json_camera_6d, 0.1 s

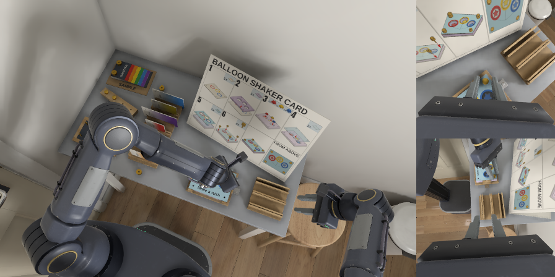R 271 193 925, -51 14 85, 34 -87 35, 27. L 83 126 1091, 34 15 93, 44 85 -30, 28. Base. Camera 1109, 4 -35 -94
{"right": {"position": [0.271, 0.193, 0.925], "rotation": [-0.791, -0.467, -0.394, 0.342, -0.873, 0.347], "gripper": 0.027}, "left": {"position": [0.083, 0.126, 1.091], "rotation": [0.828, -0.514, -0.225, 0.445, 0.845, -0.296], "gripper": 0.028}, "base": [0.000, 0.000, 0.000]}

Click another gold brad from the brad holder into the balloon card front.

{"right": {"position": [0.272, 0.193, 0.926], "rotation": [-0.791, -0.467, -0.394, 0.342, -0.873, 0.347], "gripper": 0.027}, "left": {"position": [0.081, 0.120, 1.081], "rotation": [0.821, -0.527, -0.219, 0.460, 0.838, -0.293], "gripper": 0.028}, "base": [0.000, 0.000, 0.000]}
